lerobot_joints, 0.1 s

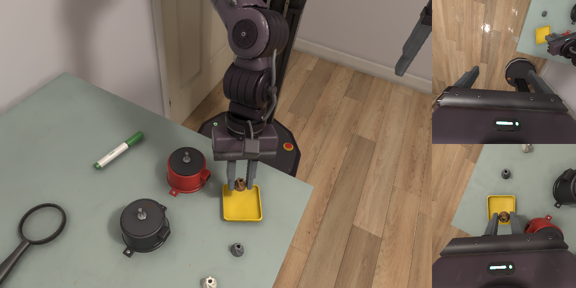R joints 97 -10 -122 56 -53 12 137, 604 93 872, 24 12 -96, 43 -90 0, 25. L joints 145 35 -142 83 -84 43 120, 522 325 1147, 0 0 -100, 0 -100 0, 110. Torso joints 723. Camera 938 141 1384, -61 -19 -77, -35 93 5
{"right_j1.pos": 96.5, "right_j2.pos": -10.0, "right_j3.pos": -122.3, "right_j4.pos": 56.0, "right_j5.pos": -52.9, "right_j6.pos": 12.0, "right_j7.pos": 137.4, "right_grip.pos": 23, "left_j1.pos": 145.1, "left_j2.pos": 35.4, "left_j3.pos": -141.8, "left_j4.pos": 83.1, "left_j5.pos": -84.0, "left_j6.pos": 42.9, "left_j7.pos": 119.6, "left_grip.pos": 100, "t1.pos": 723.2}

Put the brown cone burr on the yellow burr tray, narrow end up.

{"right_j1.pos": 91.6, "right_j2.pos": -12.2, "right_j3.pos": -121.4, "right_j4.pos": 50.4, "right_j5.pos": -53.0, "right_j6.pos": 9.7, "right_j7.pos": 134.4, "right_grip.pos": 15, "left_j1.pos": 145.1, "left_j2.pos": 35.5, "left_j3.pos": -141.7, "left_j4.pos": 83.3, "left_j5.pos": -83.9, "left_j6.pos": 42.8, "left_j7.pos": 119.8, "left_grip.pos": 100, "t1.pos": 724.7}
